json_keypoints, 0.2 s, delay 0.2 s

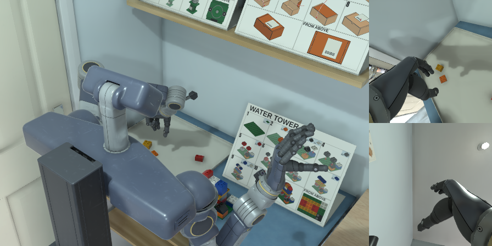R 294 -414 530, 53 -74 42, -13 41 90, 96, tips 15 -12 123, 21 106 124, 4 106 125, -13 107 122, -28 104 102. L 486 276 148, -2 0 -100, -20 -98 0, 40, tips 15 -19 125, 23 -74 126, 6 -75 126, -9 -40 66, -21 -39 59. Base. Camera -584 -744 1229, 62 53 -58, 65 -76 1
{"right": {"points": [230.4, -325.6, 480.0, 301.7, -438.1, 477.5, 286.1, -390.5, 582.2], "thumb": [15.0, -12.1, 123.1], "index": [21.1, 105.7, 124.2], "middle": [3.9, 106.3, 125.3], "ring": [-12.5, 106.7, 121.6], "little": [-28.2, 104.4, 102.2]}, "left": {"points": [488.5, 276.1, 267.7, 479.7, 246.8, 147.8, 491.7, 305.9, 147.6], "thumb": [14.6, -19.2, 124.7], "index": [23.3, -74.2, 125.7], "middle": [6.1, -74.7, 125.5], "ring": [-9.5, -40.1, 66.4], "little": [-21.1, -39.3, 59.3]}, "base": [0.0, 0.0, 0.000]}

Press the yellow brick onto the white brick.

{"right": {"points": [230.3, -325.8, 479.9, 301.6, -438.4, 477.5, 286.0, -390.6, 582.1], "thumb": [14.9, -12.0, 123.1], "index": [21.1, 105.6, 124.3], "ring": [-12.6, 106.7, 121.6]}, "left": {"points": [501.3, 354.2, 222.7, 508.1, 324.6, 102.7, 494.0, 383.2, 102.6], "thumb": [14.7, -19.2, 124.8], "middle": [6.1, -74.8, 125.5], "ring": [-9.5, -40.2, 66.5], "little": [-20.9, -39.3, 59.3]}, "base": [0.1, 0.1, 0.000]}
